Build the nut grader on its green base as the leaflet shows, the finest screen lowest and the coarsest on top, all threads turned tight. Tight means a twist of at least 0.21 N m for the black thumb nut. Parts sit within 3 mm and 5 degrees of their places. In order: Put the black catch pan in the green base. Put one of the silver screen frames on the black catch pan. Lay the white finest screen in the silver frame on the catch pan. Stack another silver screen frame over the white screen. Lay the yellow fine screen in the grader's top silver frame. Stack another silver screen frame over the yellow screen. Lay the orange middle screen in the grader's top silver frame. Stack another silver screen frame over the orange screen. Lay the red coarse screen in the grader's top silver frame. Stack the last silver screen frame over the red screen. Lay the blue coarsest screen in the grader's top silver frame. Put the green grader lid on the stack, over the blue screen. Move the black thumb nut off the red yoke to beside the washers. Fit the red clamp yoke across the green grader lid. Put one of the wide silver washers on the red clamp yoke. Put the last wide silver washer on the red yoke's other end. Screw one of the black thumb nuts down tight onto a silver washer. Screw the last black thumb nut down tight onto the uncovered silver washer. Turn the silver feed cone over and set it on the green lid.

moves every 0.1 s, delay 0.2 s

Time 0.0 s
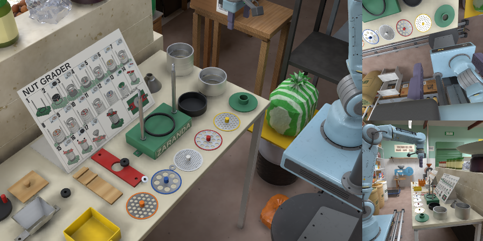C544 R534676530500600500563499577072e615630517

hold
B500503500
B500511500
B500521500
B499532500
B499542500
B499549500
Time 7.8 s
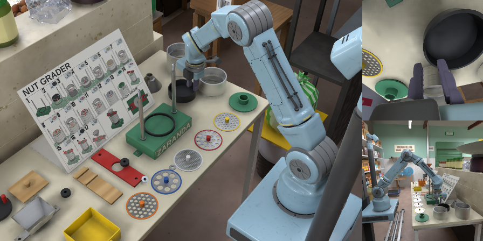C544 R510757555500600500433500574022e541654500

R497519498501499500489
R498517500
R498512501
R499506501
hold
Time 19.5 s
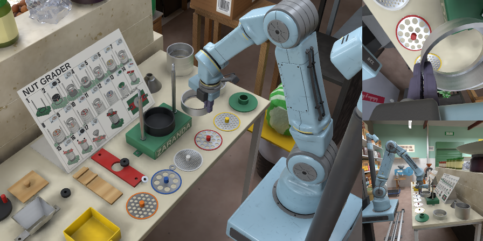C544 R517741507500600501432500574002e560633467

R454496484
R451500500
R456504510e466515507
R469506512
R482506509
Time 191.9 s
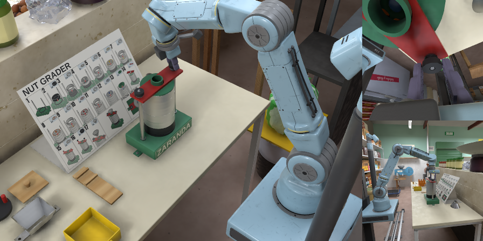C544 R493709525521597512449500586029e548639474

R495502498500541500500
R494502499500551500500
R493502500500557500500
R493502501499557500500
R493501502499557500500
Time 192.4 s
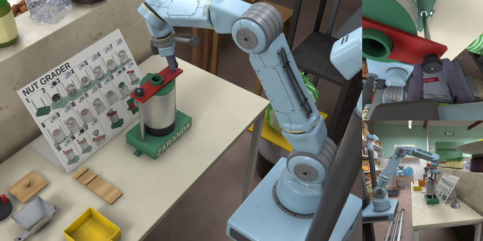C544 R491709525523597494525500597029e541643477

R494501503499557500500
R495501505499557500500
R496501505499557500500e497501496
R497501506499557500500
R498501506499555500500
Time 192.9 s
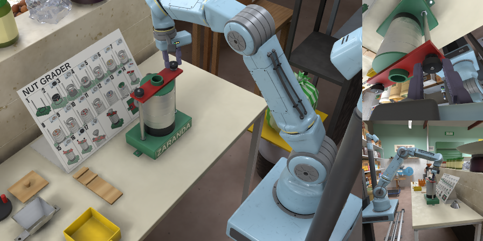C544 R488710527506597477597500524029e538645478

R499501505499546500500
R500501504499534500500
R500501502499519501500
R499501500
R499501499500501500500
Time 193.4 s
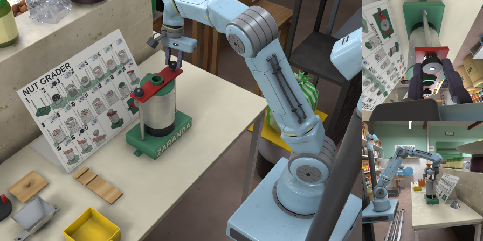C544 R488710530488597479588500452029e539643474

hold
hold
R500500500
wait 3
R500500500500500500510
R500500500500500500509
hold
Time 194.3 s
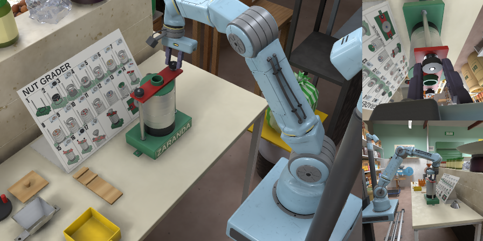C544 R488710530488597479587500451029e539643474

hold
hold
R500501500505500497500
R499501500511499494500
R499501500513499493500
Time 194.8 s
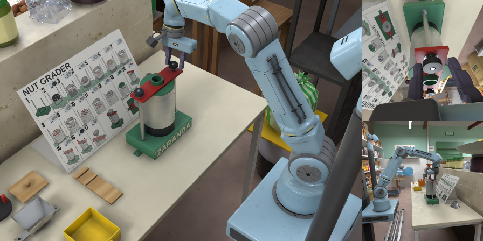C544 R488710530490598482587500451038e539643473

R500500502513500493500
R500500501510500495500
hold
hold
hold
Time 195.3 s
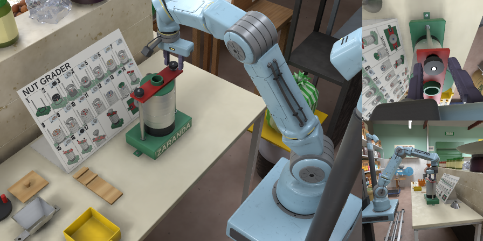C544 R488710530500600500588500452038e538642467

R504500503
R509500506
R511500507
R513500505
R515500501
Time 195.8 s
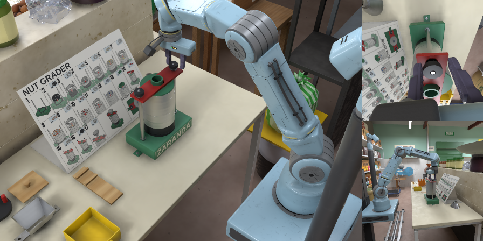C544 R490710532499600500588501452038e539642468

R514500495
R511500492
R509500491
R506500489
R503500487
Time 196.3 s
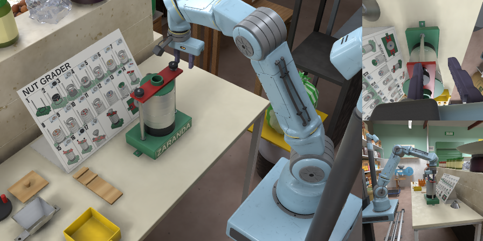C544 R497710531500600501588501452038e543639466

R498500486
R494500486499500500500
R491500487
R491500489
R488500491
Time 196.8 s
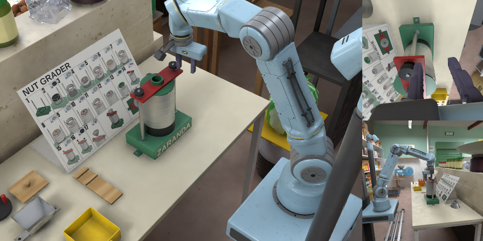C544 R497710525500600500587500451038e546638463

R486500494
R486500499
R487500504
R489500507
R490501509
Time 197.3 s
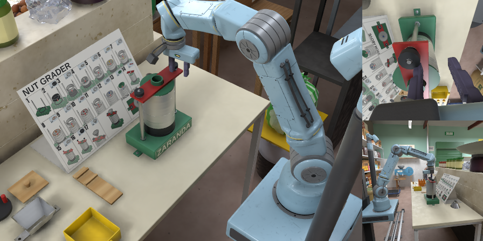C544 R491710522500600499588500452038e543639463

R493501512
R497501514
R503501515
R507500514
R509500512
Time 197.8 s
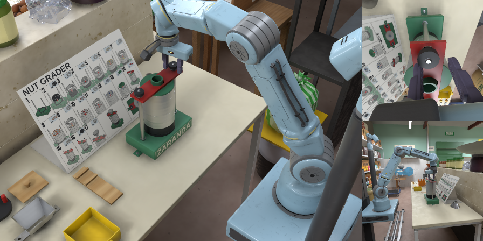C544 R487710528499600499588500452038e539642466

R510500511
R511500508
R513500505
R515500500
R514501495
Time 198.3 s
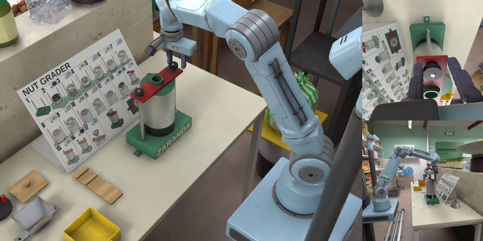C544 R491710533499600500587501451038e540642468

R511501492
R509501491
R506500489
R502500487
R498500486
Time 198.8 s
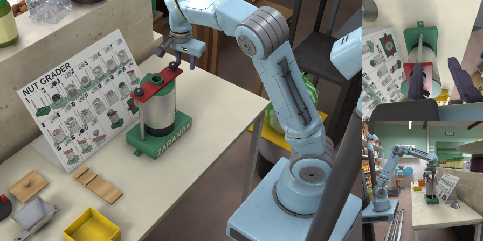C544 R498711530500600500587500451038e544639466

R494500486
R491500488
R491500490
R488500491
R486500495
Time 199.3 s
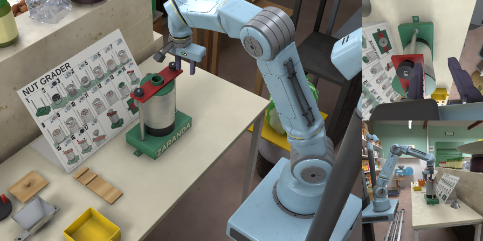C544 R496711524500600500587500451038e546638463

R486500500
R487500504
R489500507
R490500509
R493501512
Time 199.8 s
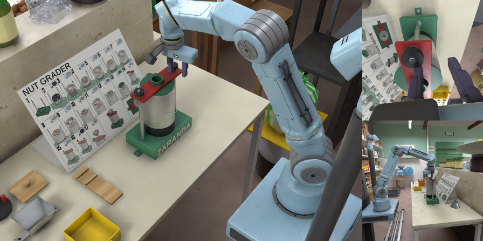C544 R489711523500600499588500452038e542640463

R497501514
R503501515
R507500514
R509500512
R510500511
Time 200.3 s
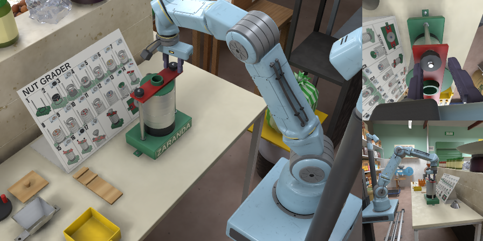C544 R488711529499600500588500452038e539642467

R512500509
R514500506
R516500501
R514500495e506496494
R510501492
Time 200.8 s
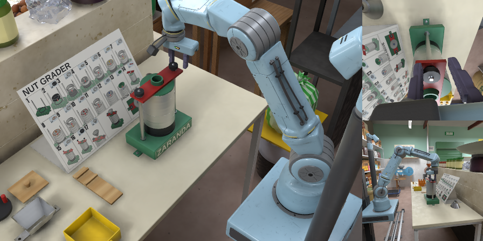C544 R493711533499600500587501451038e541641469

R509501491
R507500489
R503500487
R498500486
R495500485
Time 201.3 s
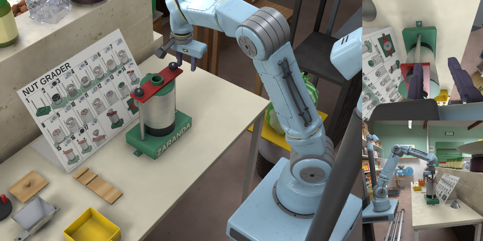C544 R498711529500600500587500451038e545638465

R493500482
R493500481
R483500489
R473501501
R473501514
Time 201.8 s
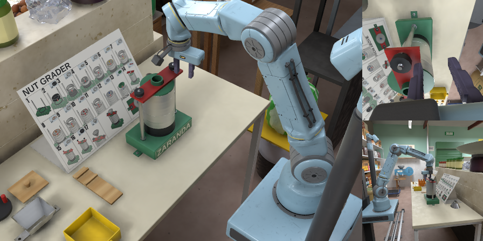C544 R493711521500600500587500452038e545638461

R484500522
R498500521
R508500514
R509499506
hold
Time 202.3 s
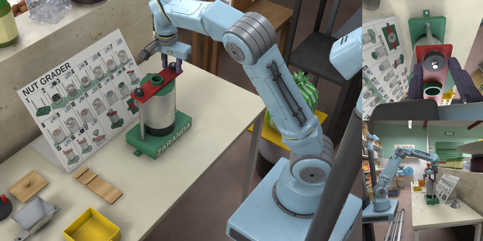C544 R487711529500600499587500452038e537643467

hold
R500500500500500500462
hold
hold
hold
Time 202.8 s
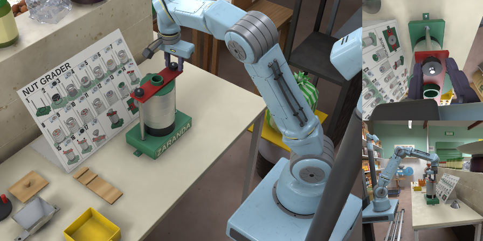C544 R488711530500600500587500452028e538642467

hold
hold
hold
hold
R501500501500514500500
R502500503500528500500
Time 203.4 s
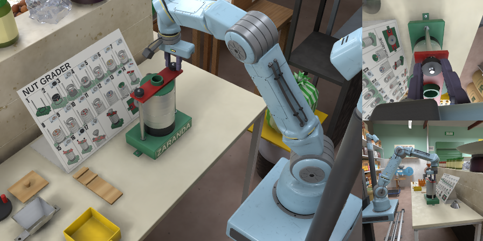C544 R488711530500600500587500452027e538642467

R502500503500533500500
R503500503500534499500
R503500502500533499500
R503500502500534500500
R503500502499534500500e489505492
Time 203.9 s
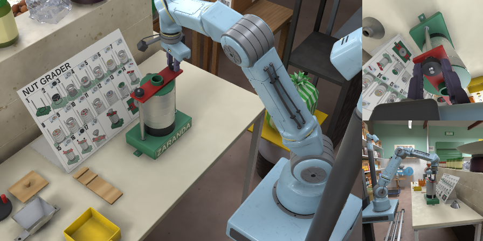C544 R490711531500600500546500411027e535644464

R504500501499534500500
R504500501499533500500
R504500500499532500500
R503500500499525500500
R500500500500500500500
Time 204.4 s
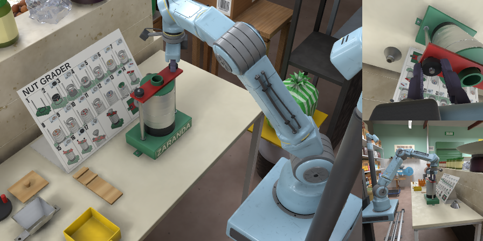C544 R492711531500600501485501401027e530646460

hold
hold
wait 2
R500500500500500500500
R501500500500507500500
R502500500500514500500
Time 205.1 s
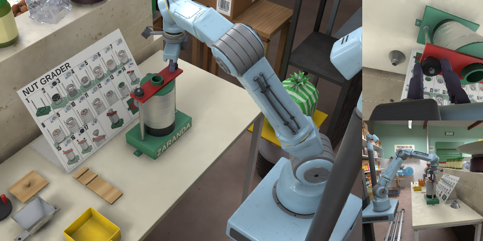C544 R492711531500600501485501401027e530646460

R502500501500512500500
R501500501
hold
hold
R500500501500502500511
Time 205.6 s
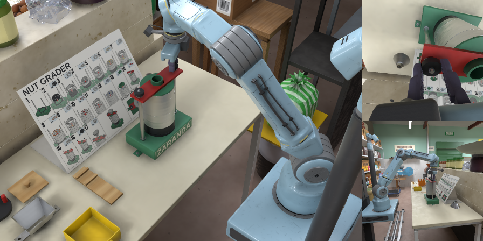C544 R492711531500600501472500404027e529647459

hold
hold
hold
R500497500
R501491502
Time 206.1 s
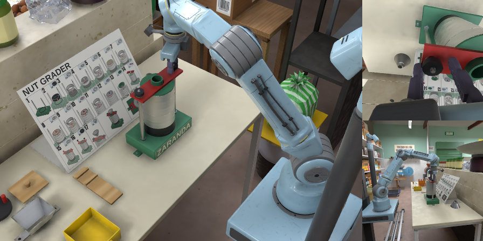C544 R492711532500600501471500404038e529647459

R499485505500499500500
R494483508
R487487514502493499504
R480493522504484498500
R477499527506477498500
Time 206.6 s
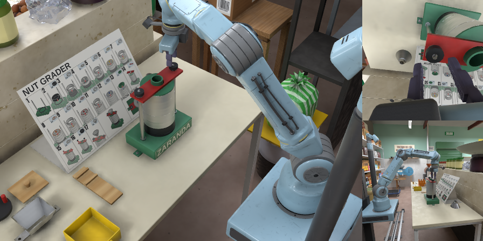C544 R490704535500600502475502403040e528648463

R480503526507473498500
R484507522508471497500
R487511521508470497500
R489515520508470498500
R491517519508471498500
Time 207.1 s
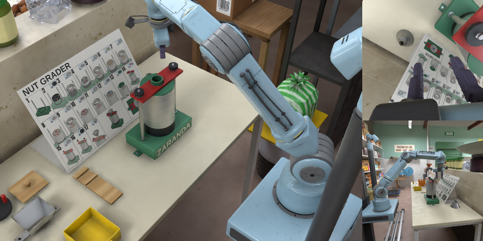C544 R480707549502599515526514404042e523654472

R493520517508471497500
R494523516508470497500
R496523515508471498500
R497523514508471498500
R498523513508471497500
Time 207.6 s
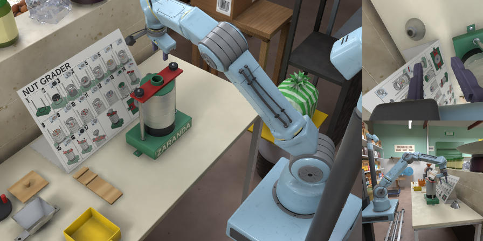C544 R476718558494596528573523436042e524655477

R499523512508471497500
R499521510508471497500
R499519509508470497500
R499517508507470497500
R499515507507471498500
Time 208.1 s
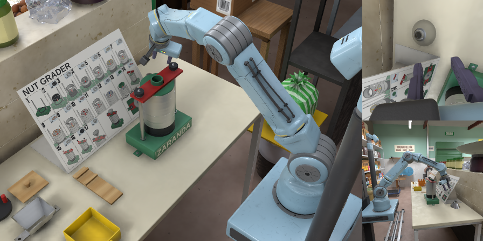C544 R475730565482592535597523489042e528654484

R499514506508471498500
R499513505508471497500
R500512504508471497500
R500511503508470497500
R500511502507470497500
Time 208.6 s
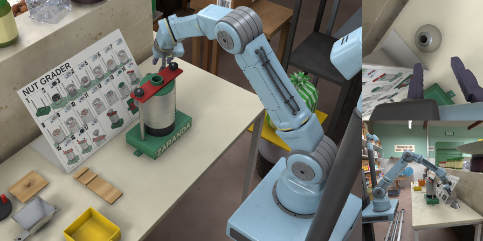C544 R475738568468589533588515545042e536654495

R501512502507471497500
R502516503507471497500
R502520502507473498500
R501523503505480499500
R500523502502490499500
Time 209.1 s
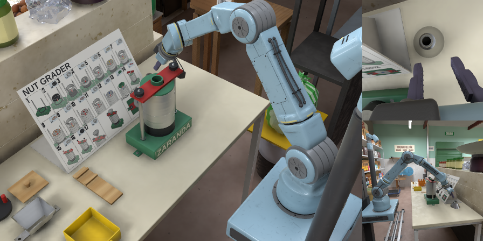C544 R475746569457587524551502586042e547657509

R498517502
R499508501
hold
hold
hold
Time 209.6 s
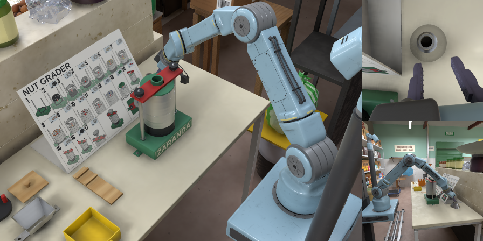C544 R475753570455587522543500590042e548661514

R497501500503500505500
R493502500505500511500
R493503501506500514500
R493503501508500516500
R492502501508501517500
R492502503507501516500
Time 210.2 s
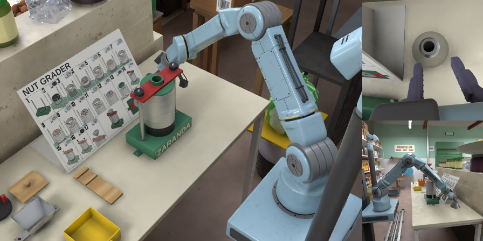C544 R473754570442576528543500590042e556664521

R489505505505500512500
R487509506503500507500
R487511505502500504500
R490510505501500501493
R495506504500500500500
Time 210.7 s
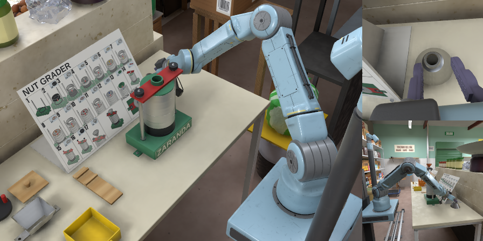C544 R467757572428559536544500590042e562675532

R499502503500500500460
hold
hold
hold
R500499500
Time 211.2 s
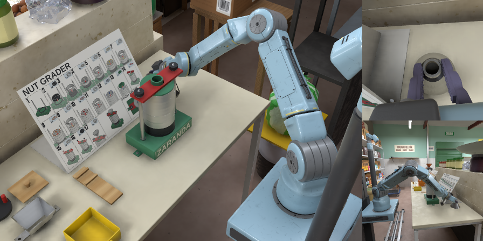C544 R465759574427559536544499590028e561677533

R500494500
R502487501499500500500
R509481502497502500500
R516478503493505500500
R519482502485509499500
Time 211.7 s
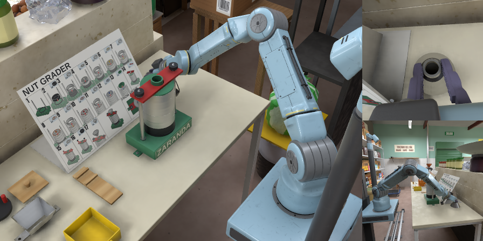C544 R466756574428559536545501589027e563673531

R518489502477513499500
R515494501474515499500
R513497501473516499500
R512498500474515499500
R513499500474515499500
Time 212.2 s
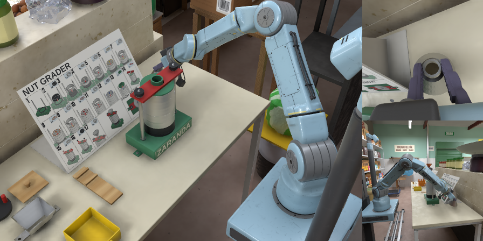C544 R475749575435571527563530572027e563664524

R513499501474515499500
R512501500474515499500
R512502500474515499500
R511503500474515499500
R511504500474515499500
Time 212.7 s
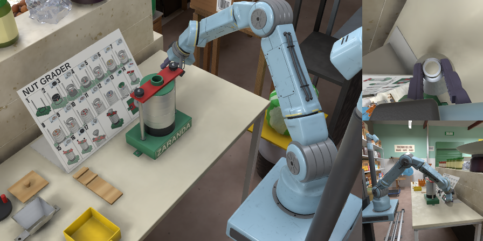C544 R482749575441580507578555528027e560663522

R512504500474516499500
R512504500474515499500
R511505501474515499500
R510506501474515499500
R511507500474515499500
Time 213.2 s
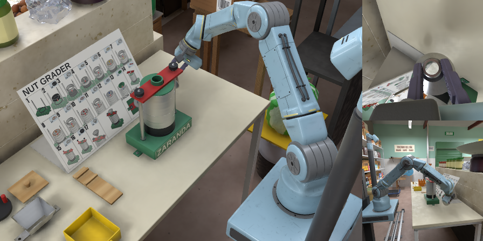C544 R489751575441579484580555475027e559668526

R511507500474515500500
R511508501474516500500
R511508502474516499500
R511510501474515499500
R513514501475514500500
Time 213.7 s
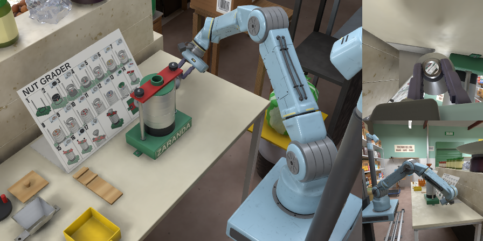C544 R495755575434567467565530431027e562676533

R516518503477513500500
R514520503486508500500
R509519502495503500500
R504511500
R501504500
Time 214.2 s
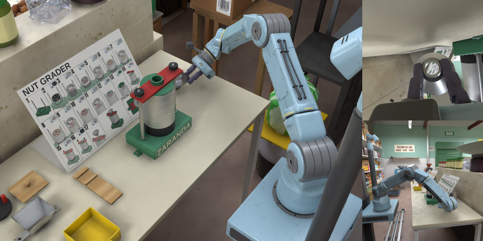C544 R502763576426553459548501413027e567686539

hold
hold
R500500500
R500502500
R500505500
R500506500
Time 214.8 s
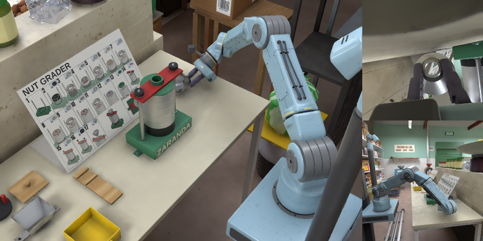C544 R502766576426553459548500412027e567686540

R500506500
R500505500
R500506500
R500506500
R500504500
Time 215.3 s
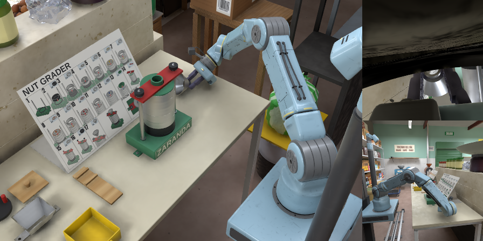C544 R502769576426553459548500412027e566688541

R500500500
hold
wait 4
R500500500500500500510
R500500500500500500504
hold
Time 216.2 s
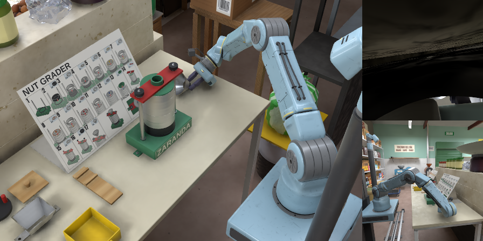C544 R502769576426553459548500412028e566689541

hold
R499500501
hold
hold
hold
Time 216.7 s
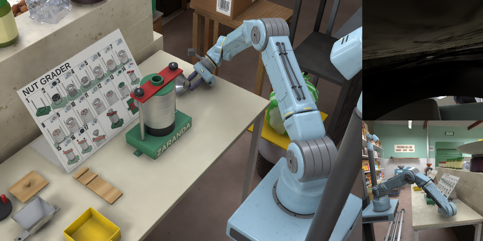C544 R502770576426553459548500412031e566689541

R500500500500500500509
R500499501
R499499502
R501497503
R505494504
R510489506
R512485507
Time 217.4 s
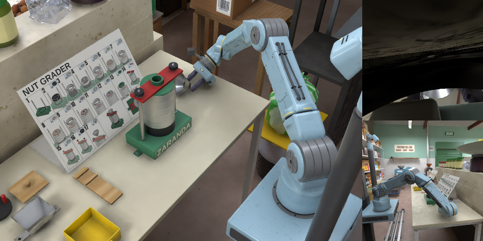C544 R502768577426553459548500413040e567689541

R512480503502497498500
R510475497505492496500
R506476492509485493500
R505483490512479489500
R503489490514476488500
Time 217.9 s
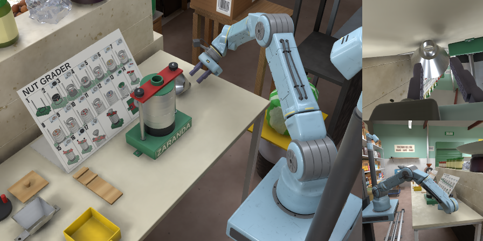C544 R508758578432558456556503417040e568681537

R502491491515474488500
R502493491515474487500
R502493491515475487500
R501493491514475487500
R500493492514475487484
